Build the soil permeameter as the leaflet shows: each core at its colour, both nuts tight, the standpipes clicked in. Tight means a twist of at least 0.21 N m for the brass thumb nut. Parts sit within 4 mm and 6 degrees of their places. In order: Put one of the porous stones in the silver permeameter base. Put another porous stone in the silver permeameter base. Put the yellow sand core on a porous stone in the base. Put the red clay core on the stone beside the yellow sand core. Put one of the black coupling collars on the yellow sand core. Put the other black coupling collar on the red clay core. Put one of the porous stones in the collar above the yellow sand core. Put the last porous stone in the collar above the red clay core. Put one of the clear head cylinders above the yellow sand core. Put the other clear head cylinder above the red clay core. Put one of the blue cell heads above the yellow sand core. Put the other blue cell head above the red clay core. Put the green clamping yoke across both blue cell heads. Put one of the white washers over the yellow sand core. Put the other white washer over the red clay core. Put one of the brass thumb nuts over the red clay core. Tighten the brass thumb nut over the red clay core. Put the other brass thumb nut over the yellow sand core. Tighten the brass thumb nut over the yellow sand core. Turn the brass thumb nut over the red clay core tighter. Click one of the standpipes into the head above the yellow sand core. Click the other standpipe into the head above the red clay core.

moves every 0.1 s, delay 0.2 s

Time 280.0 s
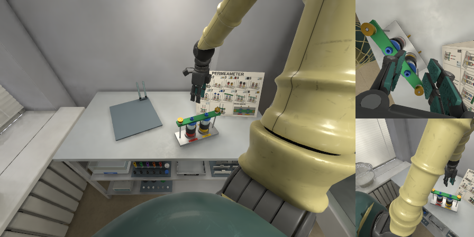C545 R528612401500600500550500587045e561464329 E461545

R483501484500482500500
R483502484500482500500
R483502483500482501500
R484502482500482501500
R485503482500482500500
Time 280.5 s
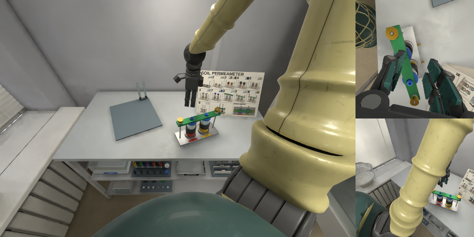C545 R518613393500600500516500599045e563464328 E461545

R485504481500482500500
R485505481500482500500
R486508481499482500500
R488514484499486501500
R490520487500490501500e492507515
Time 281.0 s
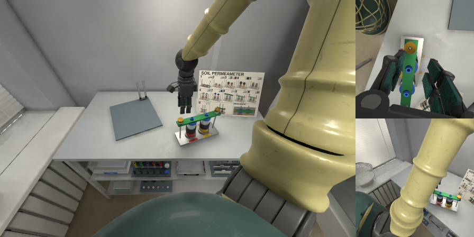C545 R509616382500600500478500598045e564465329 E461545

R493518493500495500500e490506513
R497513497
R500506499
hold
hold
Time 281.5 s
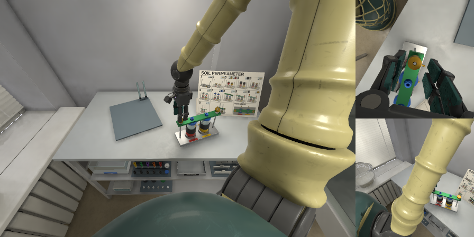C545 R505624377500600499466501594045e560468335 E461545

hold
hold
hold
R499504500
R498509500501500500500
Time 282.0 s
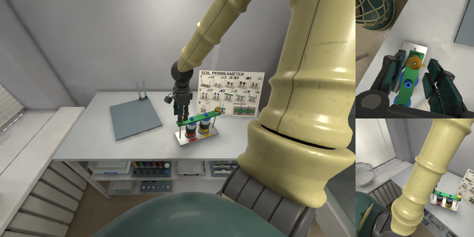C545 R505624377500600499466501594045e560468335 E461545

R498513500
R499513499
R500510499
R500506500
hold
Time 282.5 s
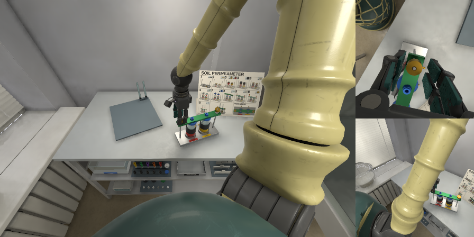C545 R505630377500600500466500594045e555469339 E461545

hold
hold
hold
R500500499500500500460
R500500499500500500460
R500500500500500500460
